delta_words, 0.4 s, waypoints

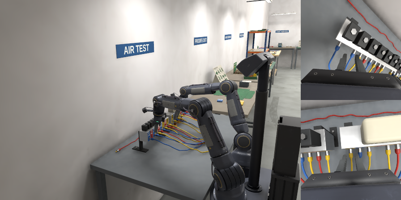R 171 609 1660, -30 94 18, 52 0 86, 24. L 13 592 1394, -14 94 31, 9 -30 95, 24. Base. Camera 746, -1 27 96, 100 4 0

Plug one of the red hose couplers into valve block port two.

R right 12 up 22 near 15 cw 2 tipleft 1 L left 26 up 2 near 36 tipaway 9 ccw 18 tipright 16 B500500500
